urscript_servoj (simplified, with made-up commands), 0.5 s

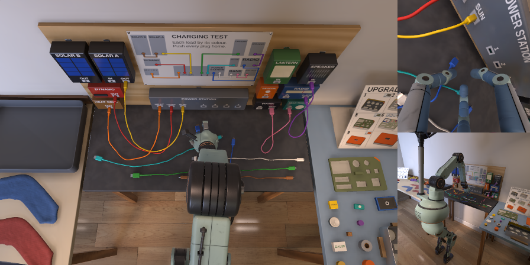R joints -2 38 117 -11 -28 69, 577 39 834, 69 11 -72, 44 -85 29, 31, tips 0 -24 146, 21 12 146, -20 12 147. Torso joints 263. Base. Camera 178 31 1877, 35 2 -94, 9 -100 1
servoj([-0.0264, 0.6686, 2.0361, -0.1851, -0.4867, 1.2043])
rq_move(199)
set_thumb([0.000, -0.024, 0.146])
set_index([0.021, 0.012, 0.146])
set_middle([-0.020, 0.012, 0.147])
set_torso([0.263])
set_base([0.000, 0.000, 0.0000])

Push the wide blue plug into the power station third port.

servoj([-0.0174, 0.7095, 2.1377, -0.2443, -0.7936, 1.1018])
rq_move(198)
set_index([0.020, 0.012, 0.146])
set_middle([-0.021, 0.012, 0.147])
